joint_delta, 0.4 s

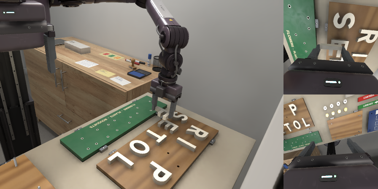R joints 157 3 -141 109 -27 51 -165, 435 -33 321, 0 0 -100, 0 -100 0, 110. L joints 102 77 -125 100 -66 -1 32, 410 431 61, 0 0 -100, 98 18 0, 69. Torso joints 888. Base. Camera 851 -98 479, -65 60 -46, 65 76 9

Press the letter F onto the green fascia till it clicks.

R495499497501501494499500 L489697531562463443368486 T505 B500500500
